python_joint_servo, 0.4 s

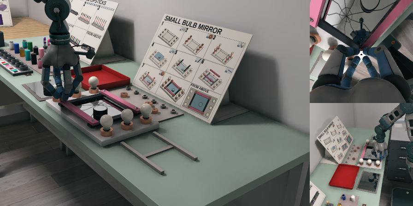R joints -54 84 13 133 0 34 156, 403 -11 67, 0 0 -100, -99 12 0, 18, tips 0 -19 157, 18 0 158, 0 18 157, -18 0 157. Torso joints 588. Camera -69 -1047 501, 58 72 -38, 79 -62 4
arm.servo_j([-0.935, 1.472, 0.232, 2.323, -0.002, 0.588, 2.726])
arm.gripper.move(0.018)
arm.move_thumb(0.000, -0.019, 0.157)
arm.move_index(0.018, 0.000, 0.158)
arm.move_middle(0.000, 0.018, 0.157)
arm.move_ring(-0.018, 0.000, 0.157)
torso.move(0.588)

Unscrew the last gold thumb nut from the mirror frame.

arm.servo_j([-0.970, 1.507, 0.268, 2.293, -0.001, 0.584, 1.888])
